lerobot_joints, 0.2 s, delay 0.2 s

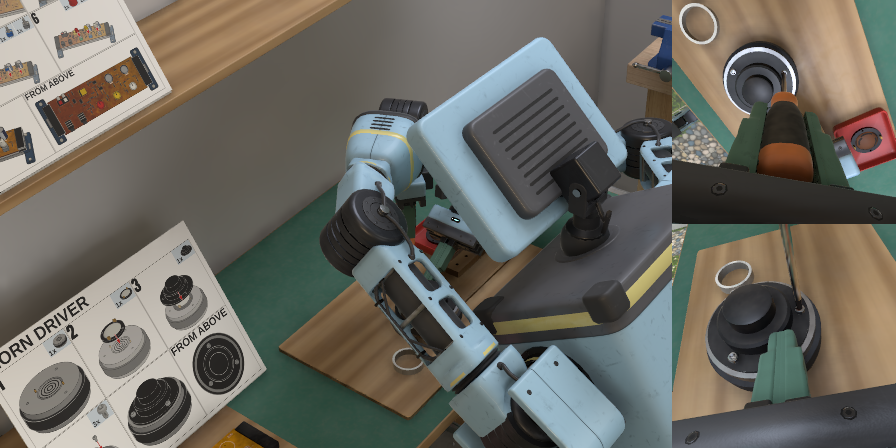R joints 106 54 -80 110 121 -46 -53, 488 -89 68, -1 84 -54, 100 1 1, 0. L joints 156 0 -107 74 -55 86 117, 506 -47 200, 0 1 -100, 76 -65 -1, 29. Torso joints 311. Base. Camera -457 1145 1360, 55 -58 -60, -76 -64 -7
{"right_j1.pos": 106.5, "right_j2.pos": 53.6, "right_j3.pos": -80.3, "right_j4.pos": 110.2, "right_j5.pos": 121.3, "right_j6.pos": -45.8, "right_j7.pos": -52.8, "right_grip.pos": 0, "left_j1.pos": 155.5, "left_j2.pos": 0.1, "left_j3.pos": -106.6, "left_j4.pos": 73.6, "left_j5.pos": -54.6, "left_j6.pos": 86.2, "left_j7.pos": 116.6, "left_grip.pos": 26, "t1.pos": 311.5, "forward.pos": 0.0, "left.pos": 0.0, "turn_left.pos": 0.0}

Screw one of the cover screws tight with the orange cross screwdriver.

{"right_j1.pos": 106.4, "right_j2.pos": 53.3, "right_j3.pos": -80.9, "right_j4.pos": 110.0, "right_j5.pos": 120.6, "right_j6.pos": -46.1, "right_j7.pos": -52.4, "right_grip.pos": 0, "left_j1.pos": 149.4, "left_j2.pos": 1.4, "left_j3.pos": -98.3, "left_j4.pos": 73.5, "left_j5.pos": -62.8, "left_j6.pos": 91.6, "left_j7.pos": 63.6, "left_grip.pos": 0, "t1.pos": 311.2, "forward.pos": 0.0, "left.pos": 0.1, "turn_left.pos": 0.0}
